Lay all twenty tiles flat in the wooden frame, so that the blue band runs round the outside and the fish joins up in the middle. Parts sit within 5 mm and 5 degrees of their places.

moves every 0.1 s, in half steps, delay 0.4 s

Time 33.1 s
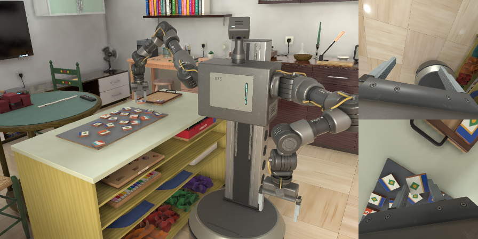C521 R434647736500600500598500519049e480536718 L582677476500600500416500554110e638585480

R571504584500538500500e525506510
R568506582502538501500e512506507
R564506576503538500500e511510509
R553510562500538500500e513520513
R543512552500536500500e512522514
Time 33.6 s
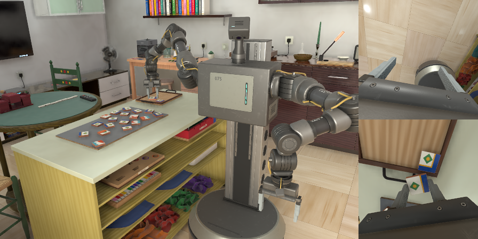C521 R452648758500600500599500485049e493540724 L582677476500600500416500554110e638585480

R528514535500526500500
R515514520501518498500
R507510508
hold
R501500498500500500500
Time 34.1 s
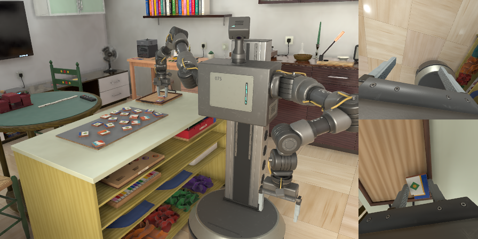C521 R467650775499600500588500453049e497543727 L583677476500600500416500554110e638585480

hold
hold
R498502499
R497506500
R500510500
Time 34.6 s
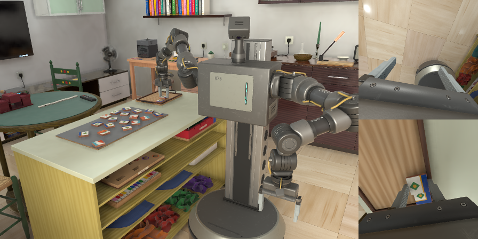C521 R468652777500600500585500448049e497546728 L583677476500600500416500554110e638584480

R500514500
R500514497
R501510496
R501506496
R502504497
R501502498
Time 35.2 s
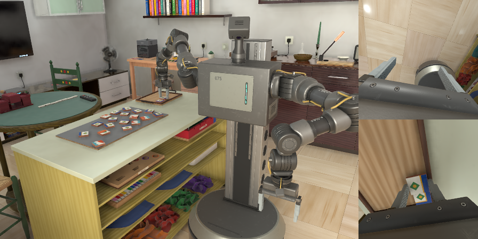C521 R468654776500600500585500448049e497547729 L582677476500600500416500554110e638584480

hold
hold
R500502500500500500512
hold
hold
hold
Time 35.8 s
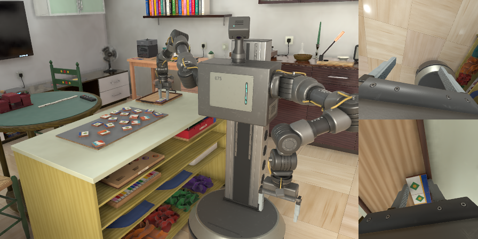C521 R468656776500600500585500448049e498548729 L583677476500600500416500554110e638584480

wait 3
R497490495
R492478488
R481472469
R468474450500498500500e486460476
R453480430500496500500e478458473
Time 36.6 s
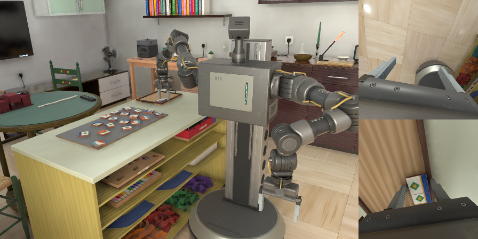C521 R468656776500600500585500448061e497548730 L583677476500600500416500554110e638584480

R443484417500496500500e475462473
R438488410500494500500
R438490408500492500500
R438492408499490502500
R438494408499488502500
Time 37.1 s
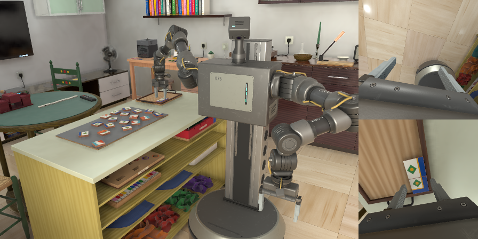C521 R462650766500600500586500449061e495540725 L583677476500600500416500554110e638585480

R436494406498488499500
R436494406498486499500
R436496406499484502500
R438498408499482502500
R438498408500482500500
